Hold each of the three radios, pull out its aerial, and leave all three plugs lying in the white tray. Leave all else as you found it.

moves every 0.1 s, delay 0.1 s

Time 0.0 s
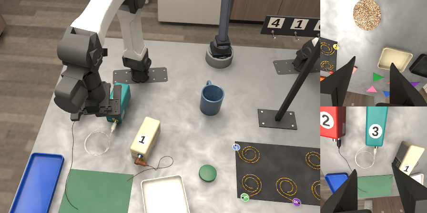C556 R455681377500600501600500508075 L658681368499600500600501508075

hold
R510504499497504500500 L495499508498498504500
R526509497492510501500 L486497521496496511500
R540514496487515502500 L478496532493494516500
R548516494484517503500 L473495538492492519500
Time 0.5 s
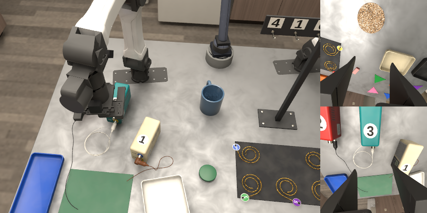C556 R460683376499600496600501501075 L656682372492600498599508511075

R549517493483517503500 L468497538491492520500
R549519493484518502500 L461500537492492520500
R550520494484518502500 L454502535492493520500
R550520494484518502500 L447503533493493520500
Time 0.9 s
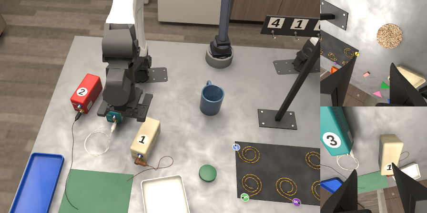C556 R479689373493597476597501477075 L642681385468594485592535519075

R540515496487514502500 L442502531494493520500
R523509498 L441501529494493519500
R509504500496504501500 L438498528495494519500
L437496530496494519500
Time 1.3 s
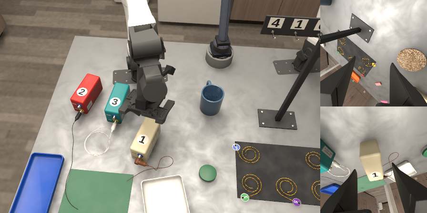C556 R489693372488594467594499466075 L622682395449583475580556522075

L438494533498495518500
R501500500 L441493536499496518500
L444489539502497517500
L447484541505497515500
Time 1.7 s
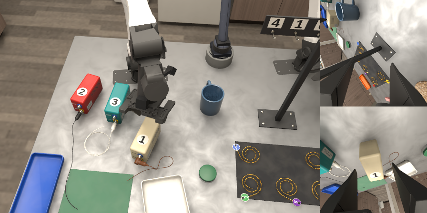C556 R489693372488593467594499465075 L602679406435570471566571525075

L448476540507497514500
L450470537508496515500
L451466531509497516500
L453465526510497517500
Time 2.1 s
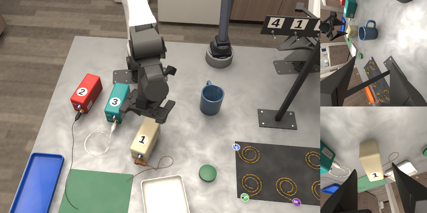C556 R489693372488593467594499465075 L586670418425561473553579531075

L452465517508498519500
L450468506507499521500
L450471496505499522500
L451472489503499522500
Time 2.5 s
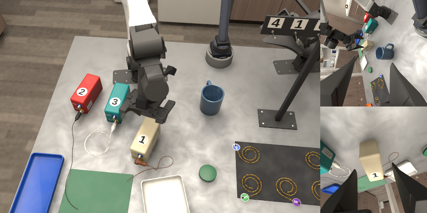C556 R489693372488593467594499465075 L567657422411540477530587540075

L454475482503498522500
L458478477502498522500
L462486473501498521500
L464494468498496520500
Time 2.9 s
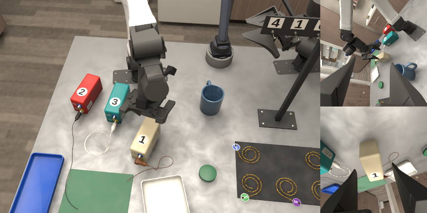C556 R489693372488593467594499465075 L552647414404515475503591542075

L469505465495493517500
L475514463492490515500
L482517466490487513500
L489519471489484510500
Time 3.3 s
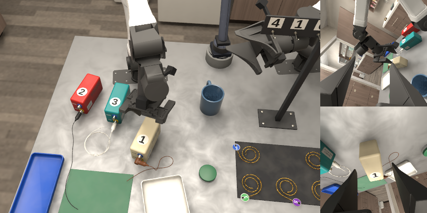C556 R489693372488593467594499465075 L543649401407494464482593533075

L494520478489483509500
L499521483489482508500
L501517489492486506500
L502510495495492504500
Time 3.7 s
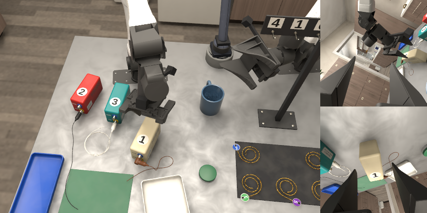C556 R489693372488593467594499465075 L541655395416481449469593518075

hold
hold
R499503499
R495516494500500502500
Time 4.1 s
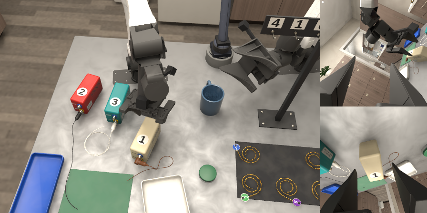C556 R489693372488593467594499465075 L542655394419477446465593513075

R490531489501500504500 L500505501500499499500
R486543486502501505500
R483546486503501505500
R487538490
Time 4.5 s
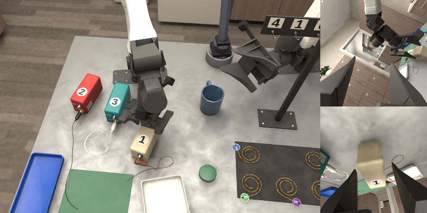C556 R486705368484593467593503464075 L542656394419477446465593513075

R491527493
R495517497
R496510499501501501460
R497507500501501501460
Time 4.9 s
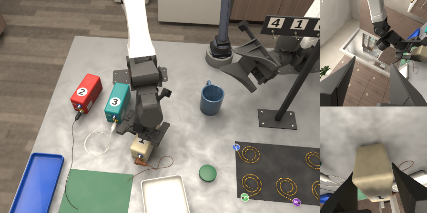C556 R484711366483593468593505464071 L542656394419477446465593513075

R497506500501500501460
R496505501501500501460
R496505501501500501490
R496505501501500501490
R496505501501500502490
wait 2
R497489502501500501500
R499473503501500499500
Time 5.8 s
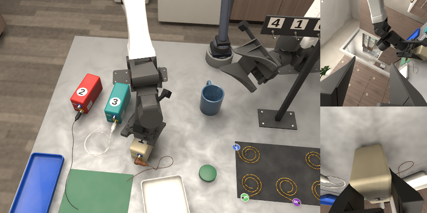C556 R484711366483593468593504464050 L542656394419477446465593513075

R507457507499499493500
R517446504495497487500
R525445503491496482500
R529452504491496479500
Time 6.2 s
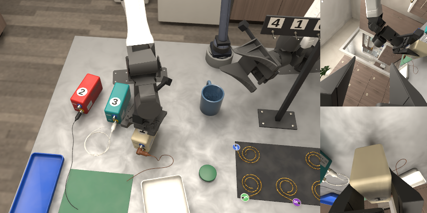C556 R489699371495596471594495467050 L542656394419477446465593513075

R530459508492496478500
R530462509493496477500
R530461509493496477500
R530459508493496476500
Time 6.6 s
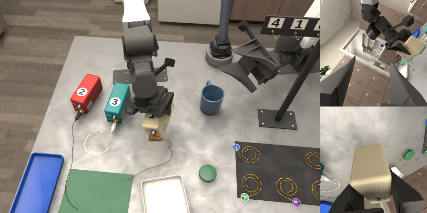C556 R497690376517594469592474471050 L542656394419477446465593513075

R531458508492496475500
R531457509492496475500
R532456510492496475500
R532457511493496475500
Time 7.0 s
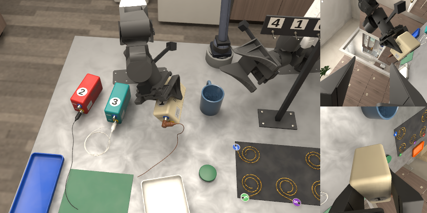C556 R506680381541585467583450476050 L542656394419477446465593513075

R532457512493496474500
R532457513493495474500
R532459514493495474500
R532461516494495474500
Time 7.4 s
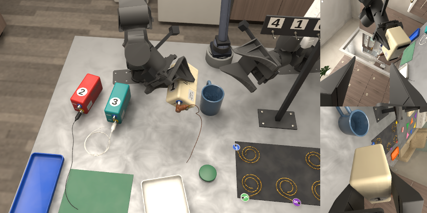C556 R516669385563570466568429481050 L542656394419477446465593513075

R533462517494494474500
R534460518494493474500
R533458518493493474500
R531458518493493475500
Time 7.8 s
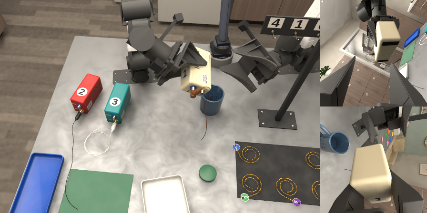C556 R527658391582548467545412485050 L542656394419477446465593513075

R522466515494494481500
R513476510
R506484505495496493500
hold
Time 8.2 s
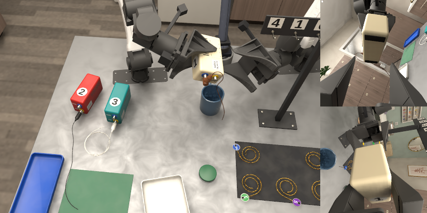C556 R531653394588536469534407487050 L542656394419477446465593513075

hold
hold
R503487503
hold
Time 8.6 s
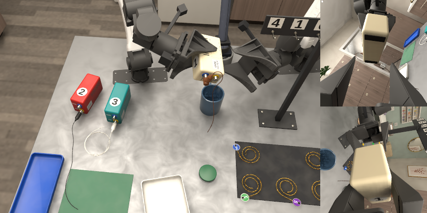C556 R532653395588536469534407487050 L542656394419477446465593513075

hold
hold
hold
hold
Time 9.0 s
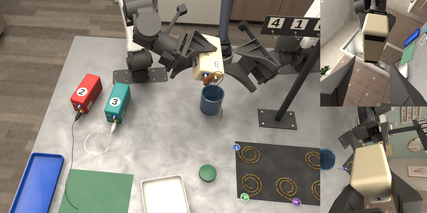C556 R532653395588536469534407487050 L542656394419477446465593513075

hold
hold
hold
hold
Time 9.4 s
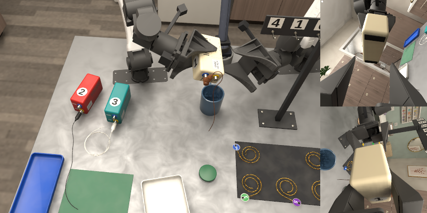C556 R532653395588536469534407487050 L542656394419477446465593513075

hold
hold
hold
hold
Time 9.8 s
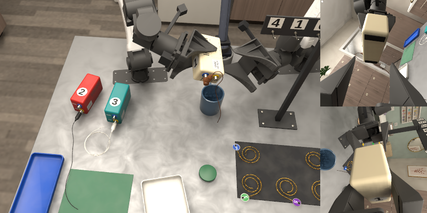C556 R532653395588536469534407487050 L542656394419477446465593513075

hold
hold
hold
hold
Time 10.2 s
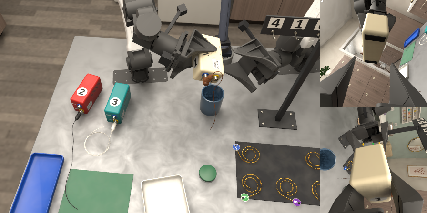C556 R532653395588536469534407487050 L542656394419477446465593513075

L488495488505500500500
L475488476509500500500
L462484467509499501500
L458485466
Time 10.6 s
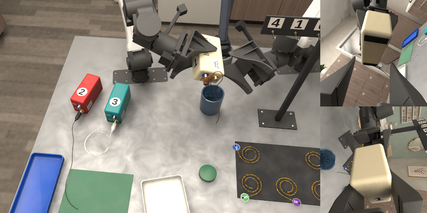C556 R532653395588536469534407487050 L537654390419481445466592519075

L465492473
L475497482
L486500490
L491500494501500500460
